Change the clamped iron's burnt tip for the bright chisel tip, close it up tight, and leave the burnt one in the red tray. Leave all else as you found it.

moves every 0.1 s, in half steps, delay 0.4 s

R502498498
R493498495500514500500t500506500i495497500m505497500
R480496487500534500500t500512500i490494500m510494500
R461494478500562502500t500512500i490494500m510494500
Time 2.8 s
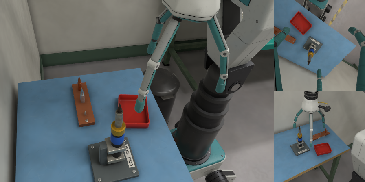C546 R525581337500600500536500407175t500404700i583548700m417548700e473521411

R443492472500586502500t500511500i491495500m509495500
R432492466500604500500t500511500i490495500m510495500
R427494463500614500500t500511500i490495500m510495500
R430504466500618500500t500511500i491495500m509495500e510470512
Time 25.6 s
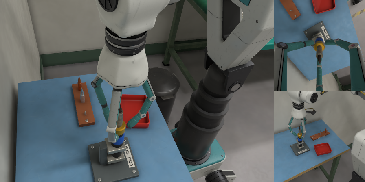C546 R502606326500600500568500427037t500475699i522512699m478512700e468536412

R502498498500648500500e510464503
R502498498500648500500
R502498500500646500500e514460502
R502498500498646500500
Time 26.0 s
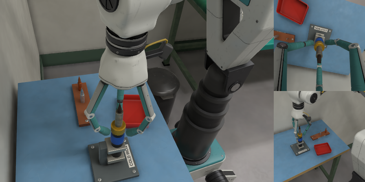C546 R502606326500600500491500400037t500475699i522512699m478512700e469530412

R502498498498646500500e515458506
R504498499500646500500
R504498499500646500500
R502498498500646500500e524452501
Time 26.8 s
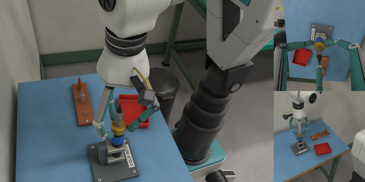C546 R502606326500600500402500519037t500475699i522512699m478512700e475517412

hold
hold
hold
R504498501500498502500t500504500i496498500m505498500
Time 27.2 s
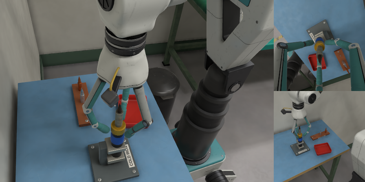C546 R502606326500600500426500567037t500475699i522512699m478512700e478510412

R504498501500496502500
R504498501500490500500i496498500m504497500
R504498499500484500500t500504500i496498500m503498500
R502498498500466500500t500502500i497498499m503498499
R502498498500444500500t500506498i491495497m509495497
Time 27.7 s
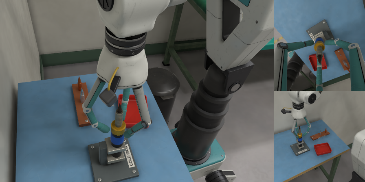C546 R502606326500600500426500568033t500477699i520512699m480512700e478510412

R502498500502410500500t500509497i486491495m515492495
R502498498500380500500t500511496i485489494m517492494e480538501
R504498499500360500500
R504498499500352500500t500510497
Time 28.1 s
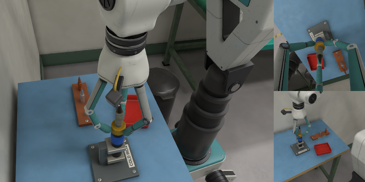C546 R502606326500600500418500558028t500480699i518511700m482510700e478511412

R504498499500350500500
R504498499500348500500i485488494m517492494e480546499
R504498499500348500500t500512496i483487493m520491492
R504496499500348500500t500514496i481486492m522490492
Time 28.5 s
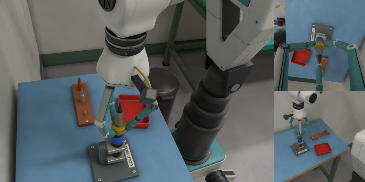C546 R502606327500600500400500495025t500482698i516511699m483509699e474517413

R504498499500348500500t500514495i480485491m523489490e486542500
R504498499500348500500m523490491
R504496499500348500500
R504496499502348502500e493532495
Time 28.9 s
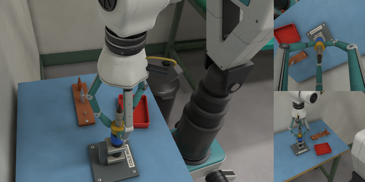C546 R502606327500600500439500420025t500482698i516511699m483509699e471524412

R504496499502348502500
R506496499502348500500
R504496501500348500500e495532495
R504496501500348500500
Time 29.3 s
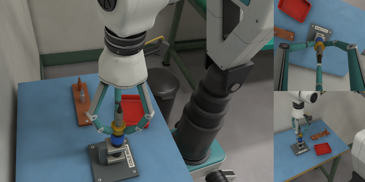C546 R502606326500600500522500402024t500482698i516510699m484509699e469531412

R504496501500348500500
R504496501500346500500e497528495
R504496501502346500500i481486492m523491491
R504496501500348500500
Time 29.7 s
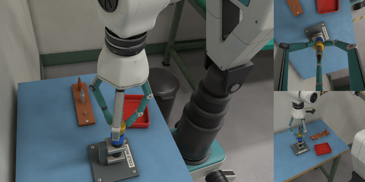C546 R502606326500600500588500453024t500481698i516510699m484508699e468537411

R504496501500348502500e499522496
R504496501500348500500
R502496500500348502500
R502496500500356500500
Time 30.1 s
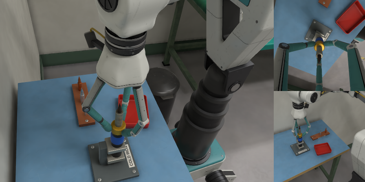C546 R502606326500600500592500538024t500481698i516510699m484508699e467541411

R502496500500396500500
R502496500500442500500
hold
hold
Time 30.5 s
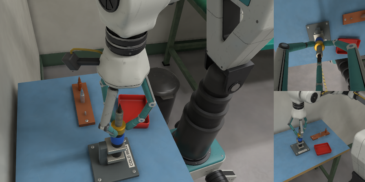C546 R502606326500600500531500595024t500481698i517509699m485509699e467545410

hold
hold
R502498498500506502500t500508498i490493496m511495496
R502498498500518502500t500499500i500500501m500500501
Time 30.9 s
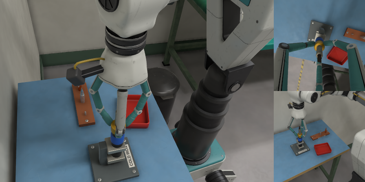C546 R502606327500600500496500600024t500481698i517509699m485509699e467548410

R502498498500556500500i501500500m499500500e499486504
R502498498500598500500t500498500i501501500m499501500
R502498500500628500500t500498500i501501499m498500499
R504498501500640500500t500498500i501502500
R504498499500644500500m499500500e501478504
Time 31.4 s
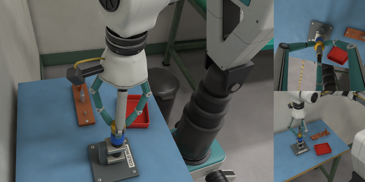C546 R502606326500600500499500600026t500480698i518509699m484509699e467548410

R502498498500644500500t500501500i502501500m498501500
R502498498500646500500t500501500m497502500
R502498498500646500500t500499501i501501500e504474503
R502498500500646500500i501501500
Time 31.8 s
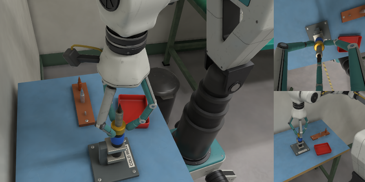C546 R502606327500600500558500581031t500478698i519510699m482510699e467545410

R502498498500646500500
R502500498500646500500t500499500
R502498498500646500500t500499500e506470503
R502498498500646500500
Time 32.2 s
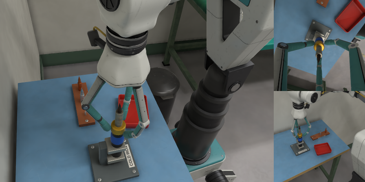C546 R502606326500600500599500512034t500477699i521511699m479512699e467541411

R504498501500646500500
R502498498500646500500e507466505
R502498500500646500500
R502498498500646500500
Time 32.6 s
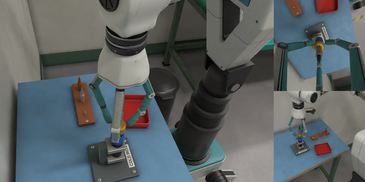C546 R502606326500600500576500434037t500475699i522512699m479512699e468536411

R502498498500646500500
R502498498500646500500
R502498500500646502500e514460502
R504498501500646502500
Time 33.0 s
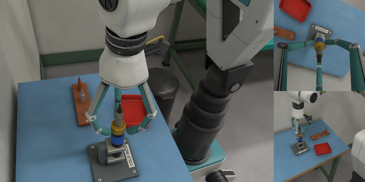C546 R502606326500600500502500400037t500475699i522512699m479512699e469530412

R504498501500646502500
R504500499498646500500e518458501
R502498498498646500500
R502498498498646500500
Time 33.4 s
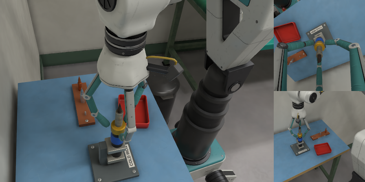C546 R502606326500600500427500432037t500475699i522512699m479512699e471525412

R502498500500638500500e522458499
R502498498500600500500
hold
hold
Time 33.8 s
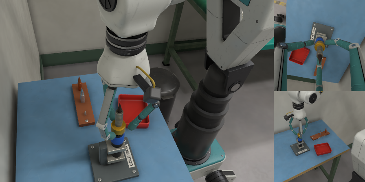C546 R502606326500600500400500508037t500475699i522512699m479512699e474517412

hold
hold
hold
Rt500504500i496498500m503498500
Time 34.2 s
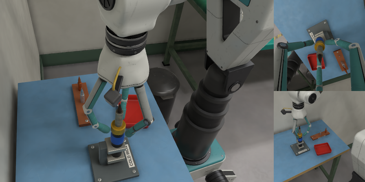C546 R502606326500600500424500565037t500475699i522512699m479512699e477511412

R502498500500496500500
R502498500500492500500t500504500
R502500500500484500500t500504500i496498500m503499500
R502500498500466502500i500501500m503499500
R502500498500444502500t500501500i499500500m499501501
